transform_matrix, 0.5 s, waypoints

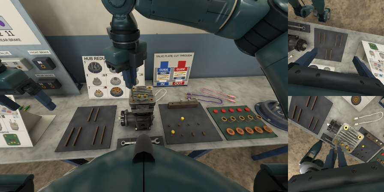R 369 44 1118, 0 0 -100, 75 -66 0, 12. L 301 356 1079, 0 0 -100, 0 100 0, 110. Base. Head 0 46. Camera 110 0 1322, 70 0 -72, 0 -100 0
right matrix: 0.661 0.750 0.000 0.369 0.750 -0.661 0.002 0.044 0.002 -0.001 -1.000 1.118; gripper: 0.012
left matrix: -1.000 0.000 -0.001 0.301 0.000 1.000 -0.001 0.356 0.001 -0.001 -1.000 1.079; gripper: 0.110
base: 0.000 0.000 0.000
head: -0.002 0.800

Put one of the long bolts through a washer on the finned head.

right matrix: 0.662 0.750 0.001 0.370 0.750 -0.662 0.002 0.044 0.002 -0.001 -1.000 1.106; gripper: 0.000
left matrix: -1.000 -0.006 -0.005 0.301 -0.006 1.000 0.002 0.356 0.005 0.002 -1.000 1.079
head: -0.003 0.798
